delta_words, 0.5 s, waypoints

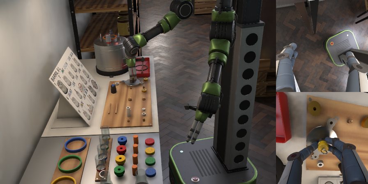R -85 829 1727, 2 100 -7, 21 -7 -97, 15, tips 0 -17 145, 12 16 147, -12 16 147. L 207 856 1218, -26 94 22, 36 -12 93, 126, tips 0 75 145, 12 -74 147, -12 -74 147. Base. Camera 868, -3 47 88, 100 6 0

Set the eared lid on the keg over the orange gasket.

R up 45 ccw 1 close 15t500515494i500487495m500487495 L right 0 B500500500
